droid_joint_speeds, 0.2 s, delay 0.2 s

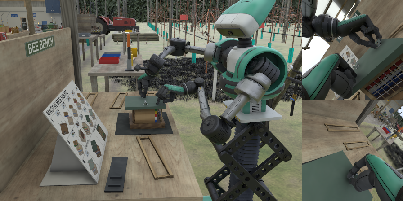R joints 104 31 -99 103 66 -107 127, 504 -131 136, 1 0 -100, 51 -86 1, 0, tips 11 38 123, 21 45 122, 7 62 125, -10 43 56, -22 42 51. L joints 43 15 -77 124 -39 -105 59, 429 -22 128, 63 22 -74, -77 5 -64, 0, tips 21 -44 80, 17 -48 125, 6 -44 75, -10 -40 66, -23 -38 60. Torso joints 274. Base. Camera 524 1255 547, -4 -95 -30, -100 4 0

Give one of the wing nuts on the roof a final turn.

[0.00, 0.00, 0.00, 0.00, 0.00, 0.00, 0.00, 1.00, 0.000, 0.000, 0.000, 0.000, 0.000, 0.000, 0.000, 0.000, 0.000, 0.000, 0.000, 0.000, 0.000, 0.000, 0.000, 0.00, 0.00, 0.00, 0.00, 0.00, 0.00, 0.00, 1.00, 0.000, 0.000, 0.000, 0.000, 0.000, 0.000, 0.000, 0.000, 0.000, 0.000, 0.000, 0.000, 0.000, 0.000, 0.000, 0.000, 0.000, 0.000, 0.00]
